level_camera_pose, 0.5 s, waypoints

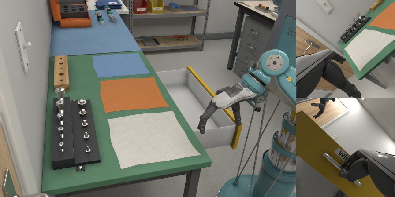R 355 709 1114, -84 50 -22, -48 -87 -13, 5, tips 16 38 124, 23 57 126, 3 58 125. L 226 488 646, 0 100 0, 97 0 25, 96, tips 15 12 123, 21 -106 124, 4 -106 125. Base. Camera 1430, 2 53 85, 100 -4 0
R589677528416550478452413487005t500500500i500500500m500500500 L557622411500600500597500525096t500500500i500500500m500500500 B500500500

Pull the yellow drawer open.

R592677529416550478452413487000t504530486i497476489m501489495 L557622412
